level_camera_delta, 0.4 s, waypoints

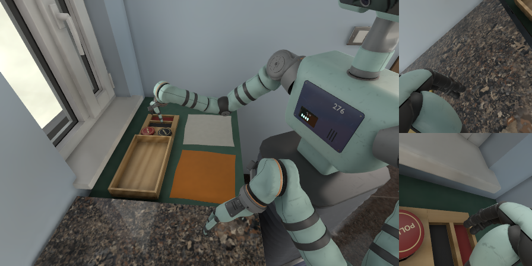R -214 569 765, -1 100 -1, -61 0 79, 77, tips 12 -5 104, 18 84 105, 4 84 106. L 63 508 215, 0 100 0, 95 0 33, 81, tips 13 10 103, 18 -89 104, 3 -90 105. Base. Camera 663, 0 66 75, 100 0 0

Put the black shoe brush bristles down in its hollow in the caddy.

R609500595500534498501i500501500m500500500 L500500500500500500500 B500500500
